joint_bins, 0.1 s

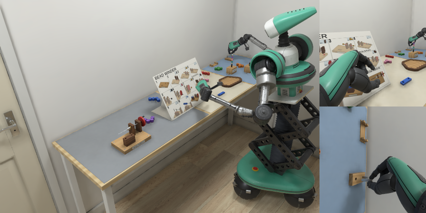R joints 58 36 -11 62 51 -61 -71, 718 -438 877, 44 -38 -81, 66 75 1, 0, tips 15 39 124, 16 57 125, 7 45 65, -10 42 57, -22 42 52. L joints -26 39 49 117 124 -66 -34, 378 353 932, 24 -73 -64, -82 21 -54, 16, tips 15 -25 124, 15 -69 126, 6 -43 74, -10 -40 66, -21 -39 59. Torso joints 194. Base. Camera -650 1712 1773, 65 -58 -50, -69 -72 -6

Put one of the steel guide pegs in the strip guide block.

128 128 129 134 124 132 134 0 128 128 128 128 128 128 128 128 128 128 128 128 128 128 128 128 128 128 128 128 128 128 43 128 128 128 128 128 128 128 128 128 128 128 128 128 128 128 128 128 128 128
